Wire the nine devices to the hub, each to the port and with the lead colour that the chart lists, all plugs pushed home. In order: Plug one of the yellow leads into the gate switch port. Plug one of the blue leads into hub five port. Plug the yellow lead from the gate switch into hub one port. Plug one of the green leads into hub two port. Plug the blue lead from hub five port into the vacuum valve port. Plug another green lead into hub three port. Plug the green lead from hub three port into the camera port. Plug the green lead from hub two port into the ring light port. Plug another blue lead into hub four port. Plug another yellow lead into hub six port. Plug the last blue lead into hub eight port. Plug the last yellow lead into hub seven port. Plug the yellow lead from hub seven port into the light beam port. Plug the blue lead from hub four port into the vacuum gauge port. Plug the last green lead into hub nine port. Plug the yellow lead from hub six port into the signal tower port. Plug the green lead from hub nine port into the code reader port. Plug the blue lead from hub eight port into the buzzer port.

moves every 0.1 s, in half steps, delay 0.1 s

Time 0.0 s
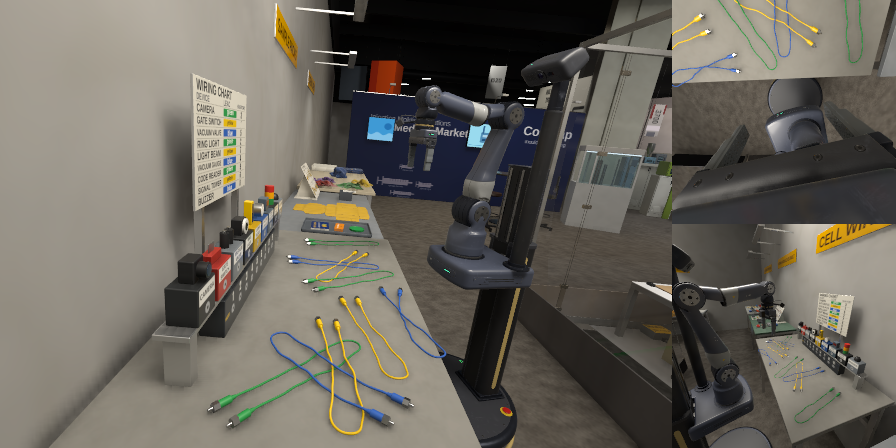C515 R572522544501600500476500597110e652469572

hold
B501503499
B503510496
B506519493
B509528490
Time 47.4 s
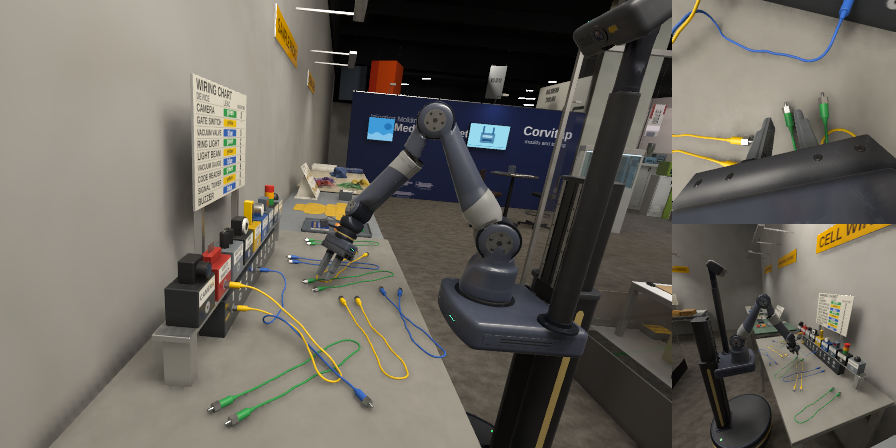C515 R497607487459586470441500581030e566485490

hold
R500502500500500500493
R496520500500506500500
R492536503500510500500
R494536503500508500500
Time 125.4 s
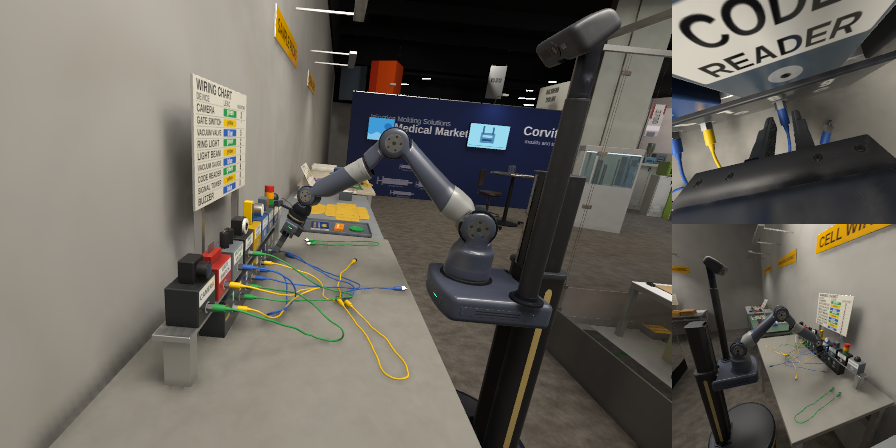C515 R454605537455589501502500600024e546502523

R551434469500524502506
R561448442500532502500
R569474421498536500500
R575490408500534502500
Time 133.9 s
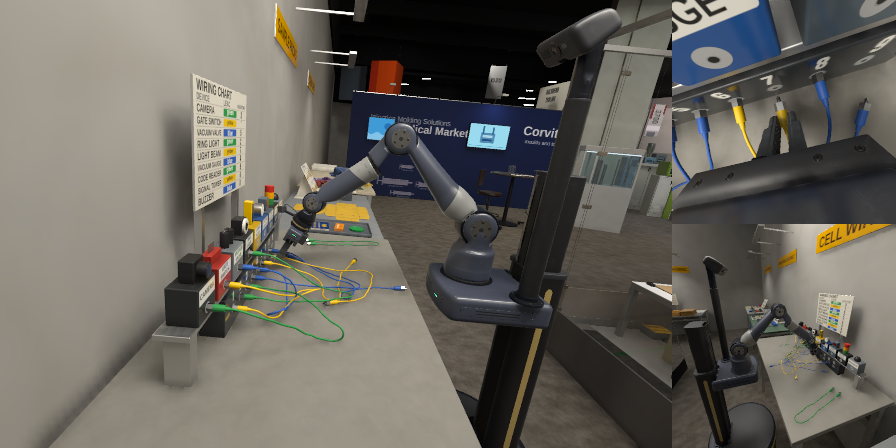C515 R458608522453588501502500600012e548498515

R490498501
R490496501
R490496501500500502500
R488496500
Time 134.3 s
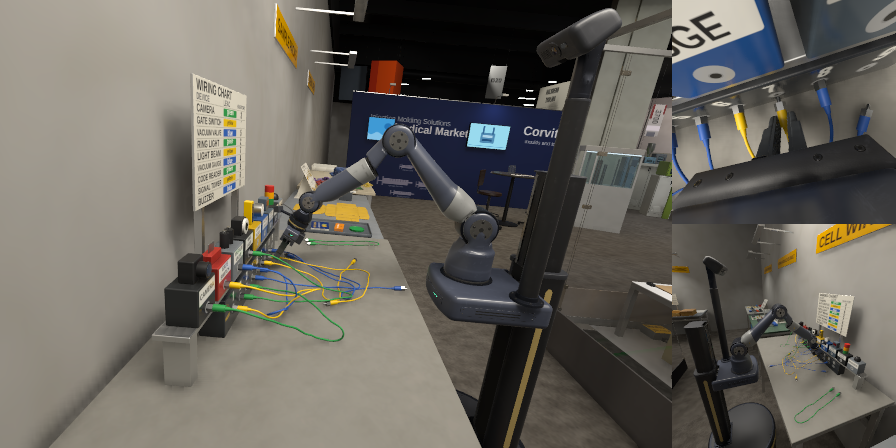C515 R455608523454589501502500600012e547500515

R486496502
R484496502
R482496502500500504500
R482496502
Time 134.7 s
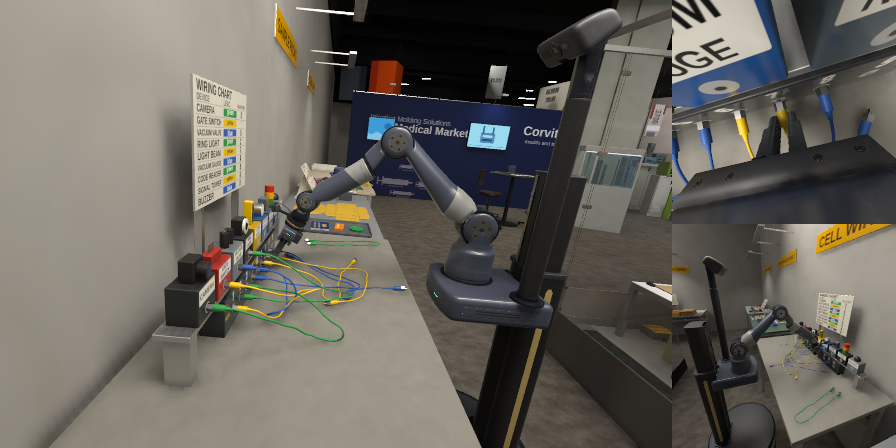C515 R453608522455589501502500600012e546501515

R484496502501500506500
hold
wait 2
R494498501500500502500
R500498500500500500514
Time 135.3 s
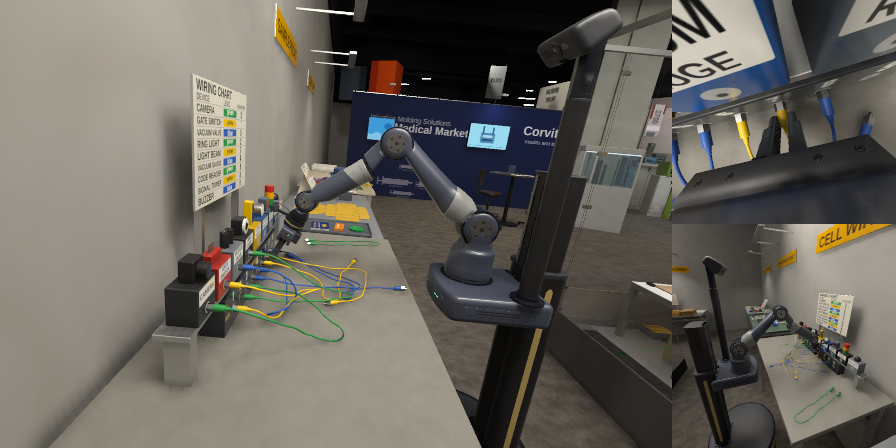C515 R453608522455589501502500600012e545502515

R502500500500500500512
hold
hold
R504494501
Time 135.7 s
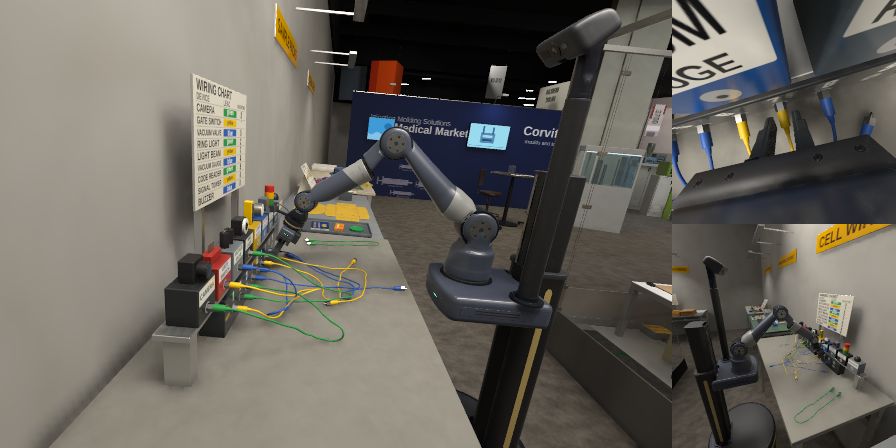C515 R452609522455589501502500600024e545502515

R514476500
R528456497500498502500
R548450480500494502500
R563456460500488500506
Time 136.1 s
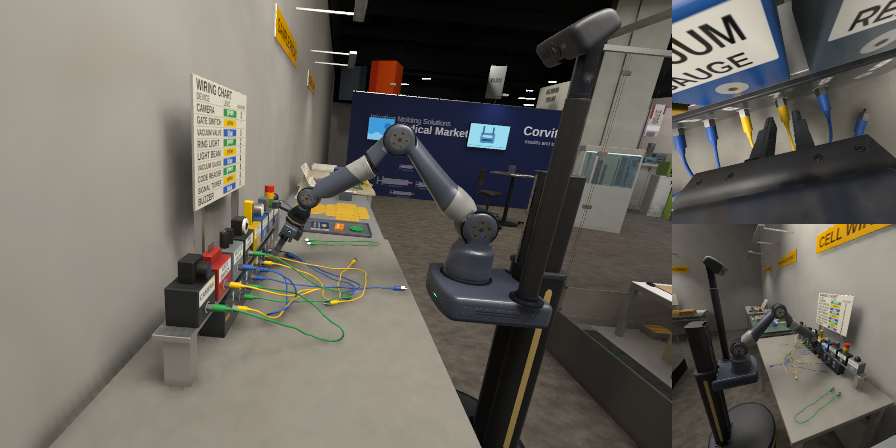C515 R455604522454589501501500600024e549498515

R577478436498480500500
R585496419498474502500
R588504410500474502500
R587506408500474502500
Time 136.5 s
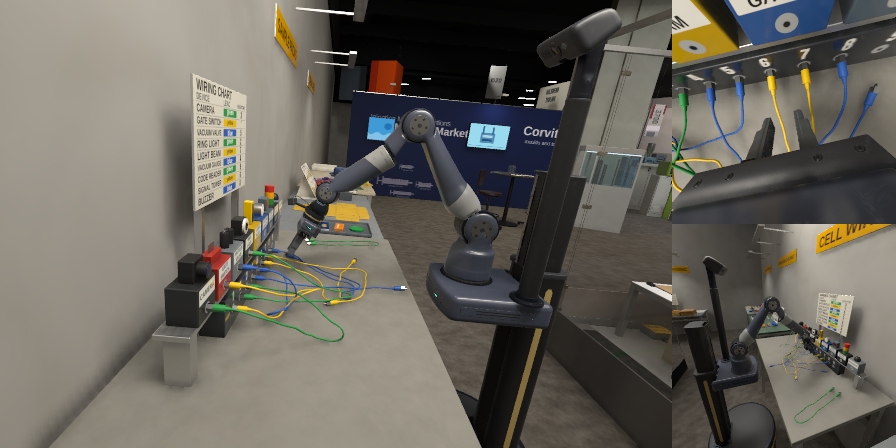C515 R468598512454589495490501600030e560487510

R588506410498472502500
R588506410498472502500
R586508411498474502500
R583510409498474500500
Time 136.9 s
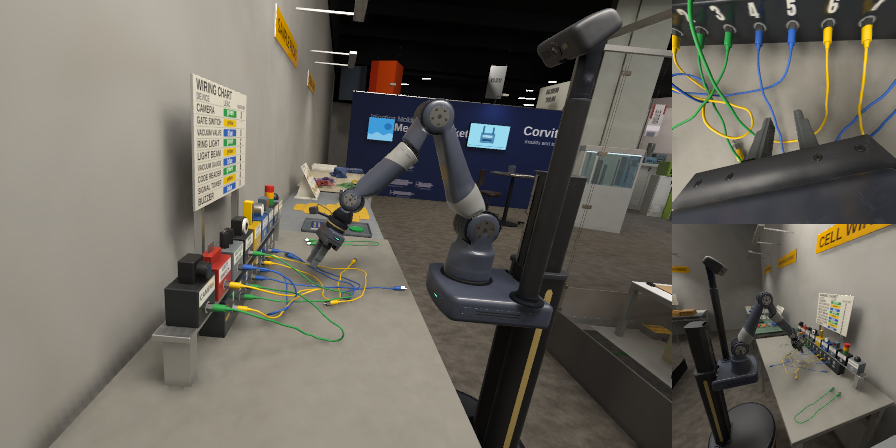C515 R490600489454587485468500595030e569481503

R572514418498476500500
R560518428498478500500
R532522454500486500500
R511524472500492500500
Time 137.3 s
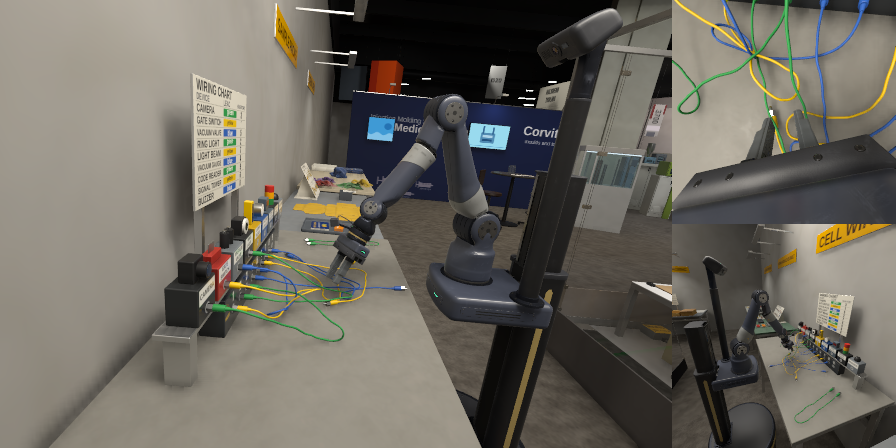C515 R504602473456587477453500589030e574479497

R501514490
hold
hold
R509506495498504500500
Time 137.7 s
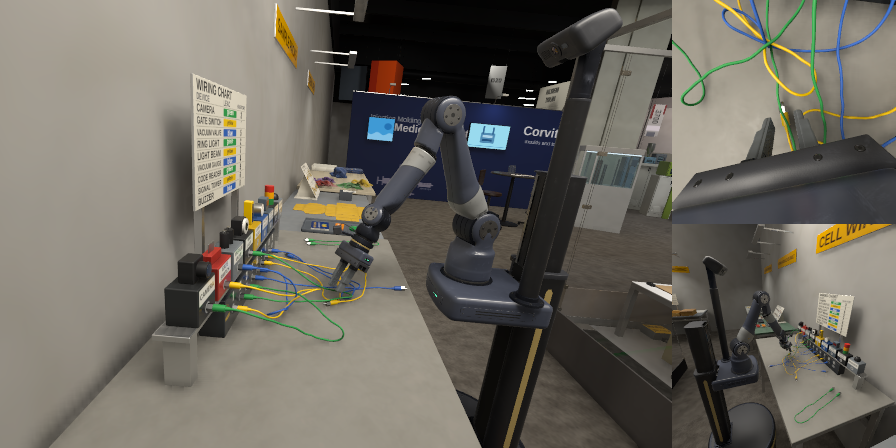C515 R507606468457587475449500586030e572480494

R521514487498508500500
R523514487500508500500
R519512490500506500500
R515510492500504500500
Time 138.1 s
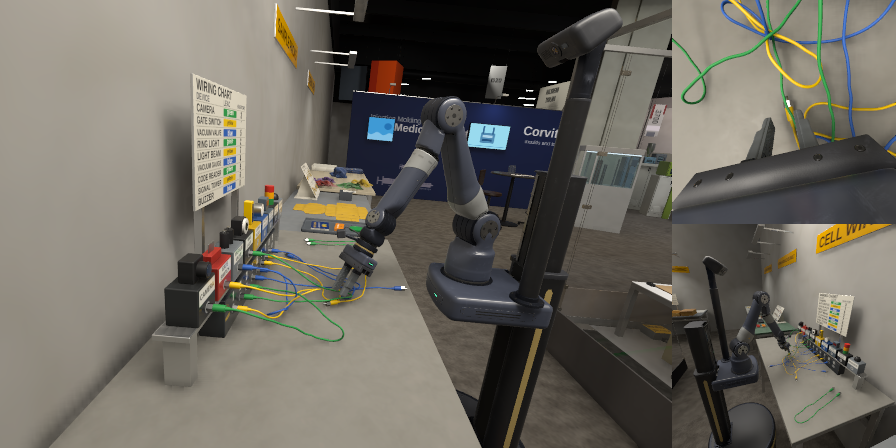C515 R510608465456587476453500588030e572481492

R514508496500504502500
R514508496e497504492
R512510497498502500500
R508518497
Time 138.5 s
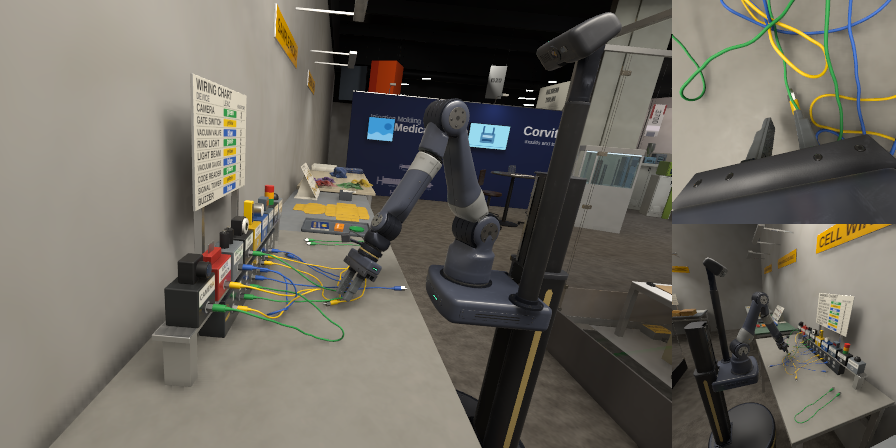C515 R512610464455587478455500589030e573481491

R508526497500504500500
R506516497
R504516501
R499510508
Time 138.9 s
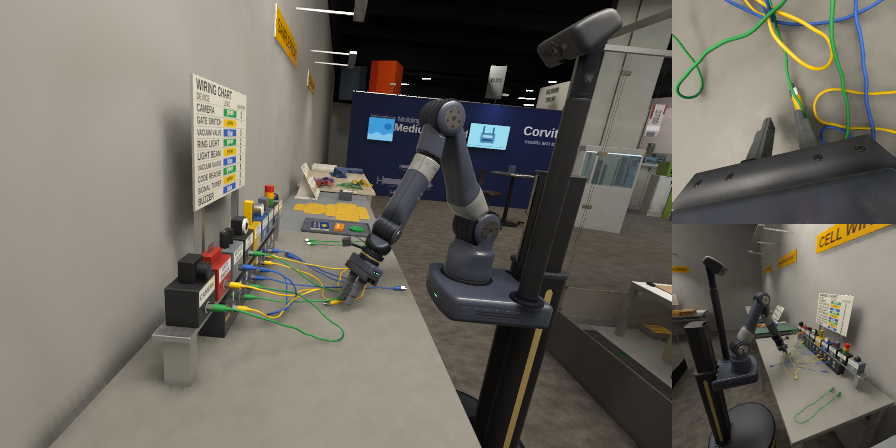C515 R514613463456587478457501590030e569483488

R496504515
R492500519
R491498523
R489498526
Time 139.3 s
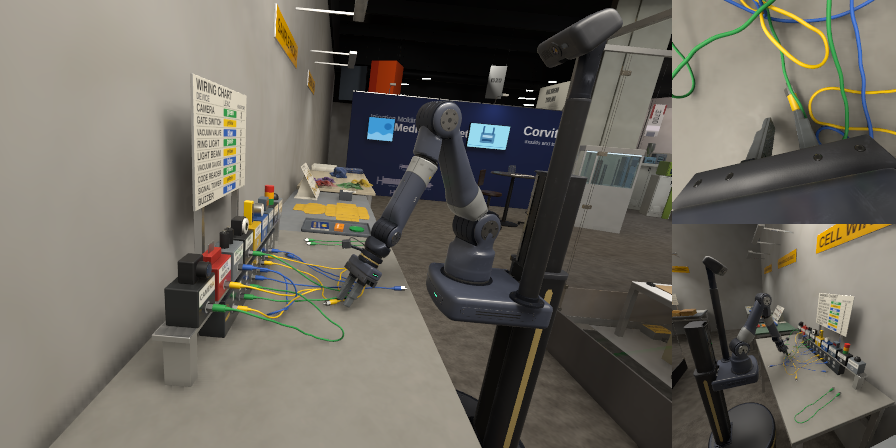C515 R513615465455586478457500590030e567484489

R491500523
R494500515
hold
hold
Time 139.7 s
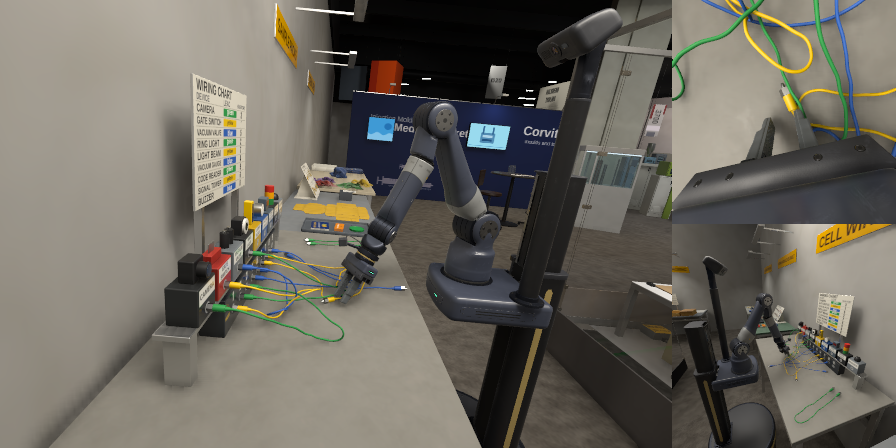C515 R511615470455586478457500590030e566484492

hold
hold
hold
R499498504500498500500
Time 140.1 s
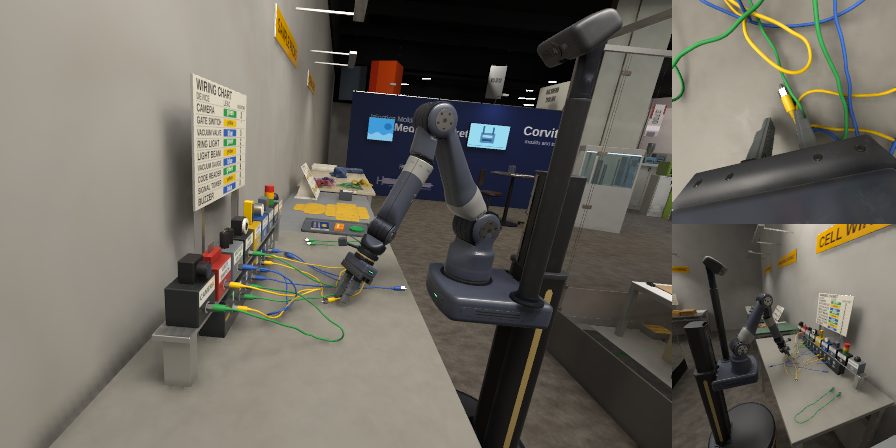C515 R511615470455586478457500590030e566484492

R497500506500494500500
R497504508500494500500
R497506506500494500500
R493504509500492500500
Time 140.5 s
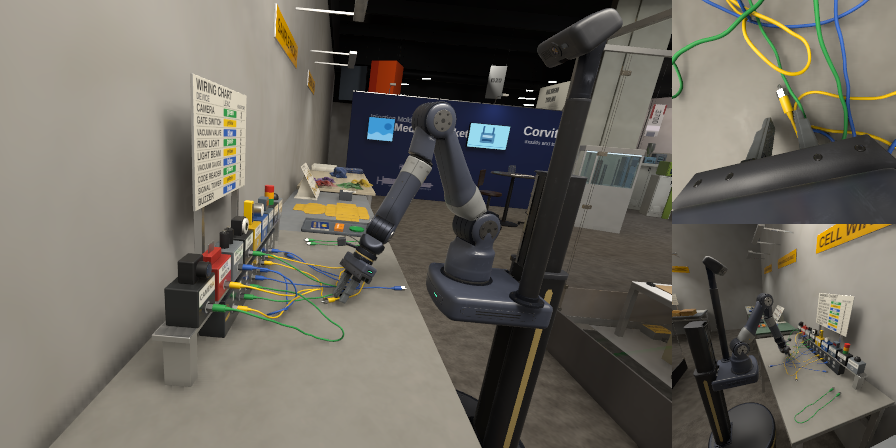C515 R510616471456587477454500589030e565485493

R487500510500490500500
R482500502500490500500
R479500495500492500500
R479498491
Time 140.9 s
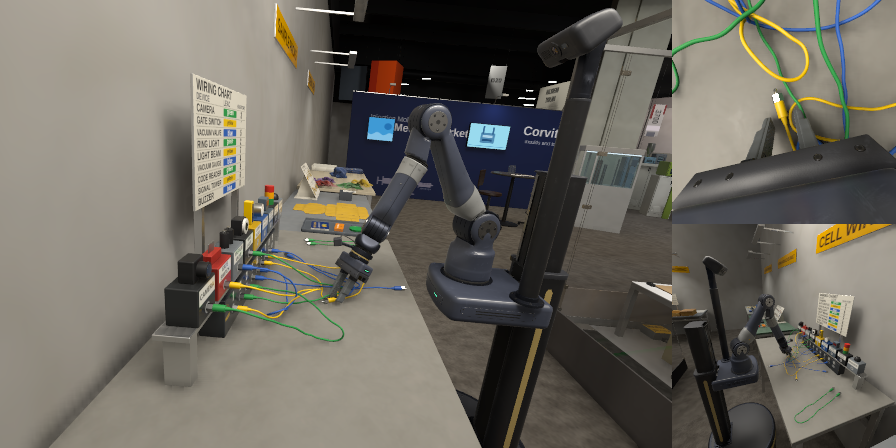C515 R507616472457587474448500585030e563486495

R483498490
R489498493
hold
hold
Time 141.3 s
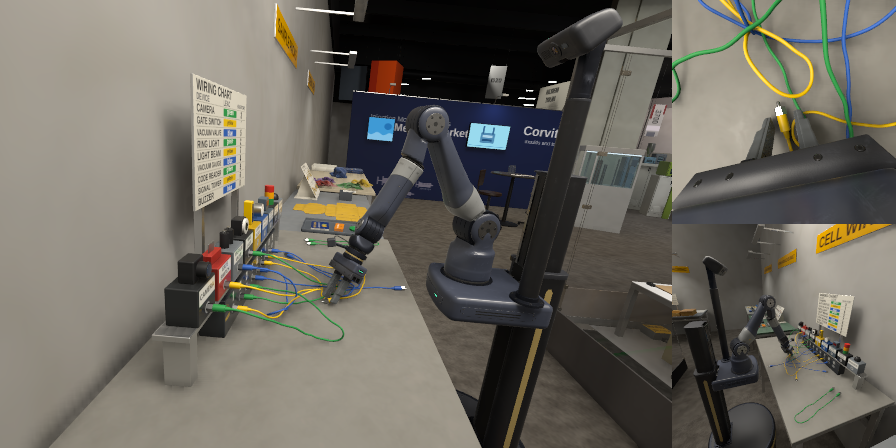C515 R504616470458587473447500585030e562487494

R500498502500500500470
hold
hold
hold
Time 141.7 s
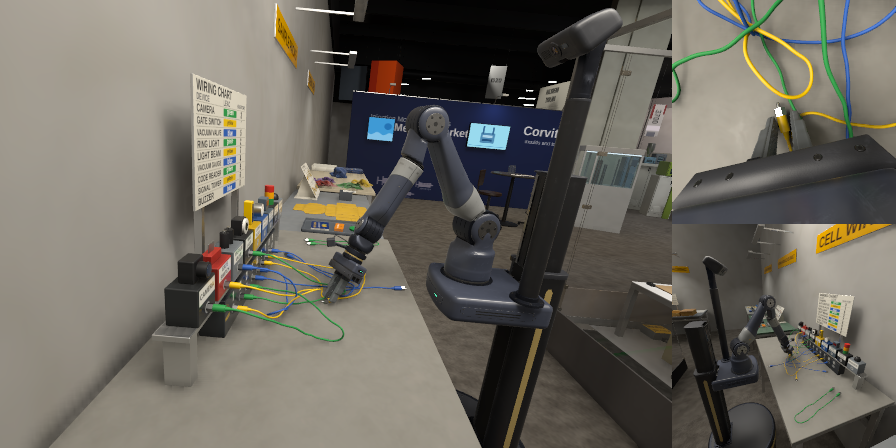C515 R503616470458587473447500585016e562487494

hold
hold
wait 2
R502484502
R504470501
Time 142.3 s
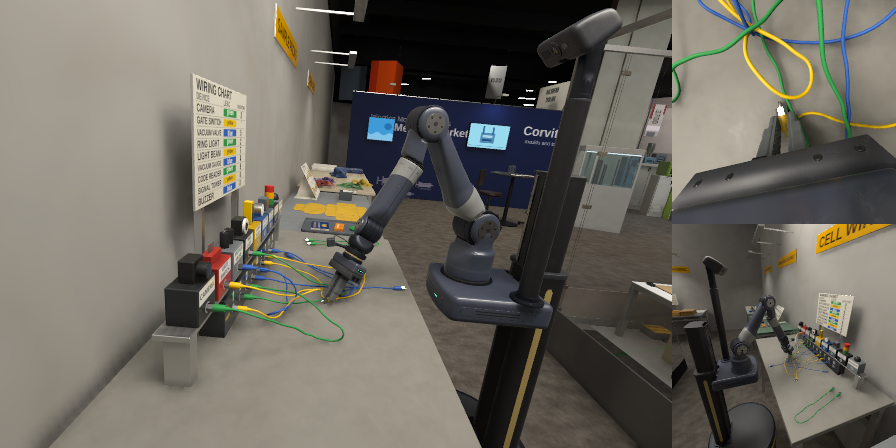C515 R503616470458587473447500585012e562487494

R510458503500502502500
R519452504500506500500
R544452511500512498500
R561458519500520498500
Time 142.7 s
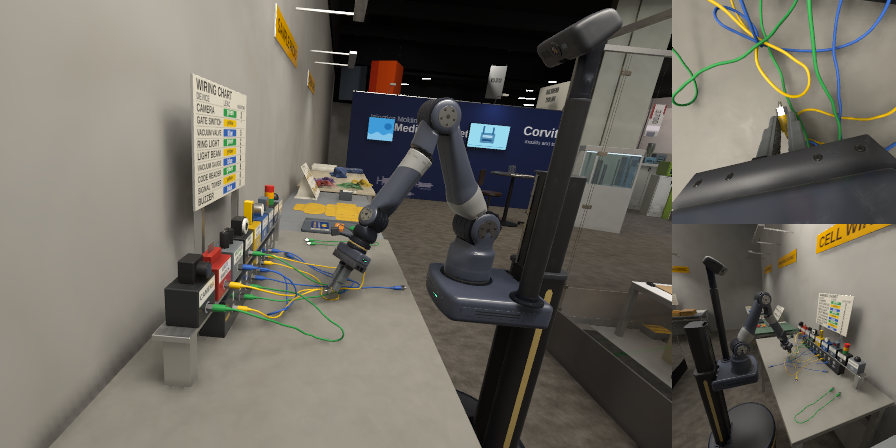C515 R506607470457587475449500586012e569481495

R541468521500520500500
R507476521500518498500
R479476529500520498500
R464470535502522498500
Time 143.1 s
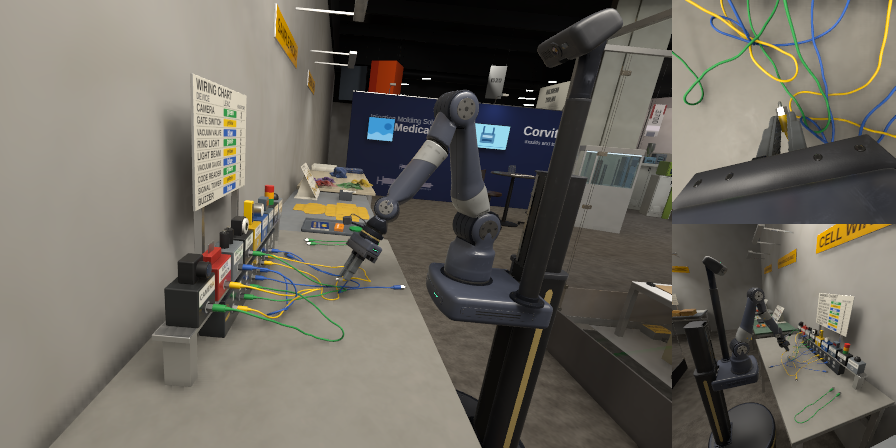C515 R512600475455587481462501593012e581475497

R441462546502526498500
R416452557500532498500
R402452557500532498500
R393456550502530498500
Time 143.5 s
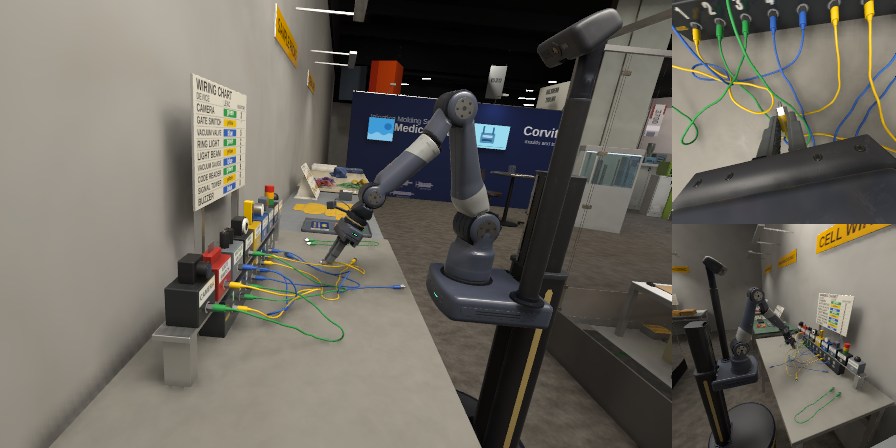C515 R498591485454588491482501598012e581475500

R388468536502526498500
R384480525500520500500
R389488516500514500500
R400492508500508500500
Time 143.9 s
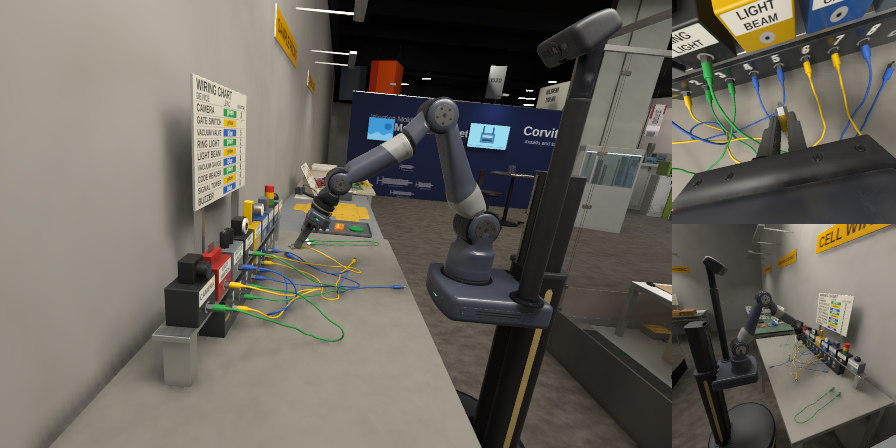C515 R473585492455589499499500600012e570480501

R422496506500504502500
R442498503500502502500
R466498502
hold
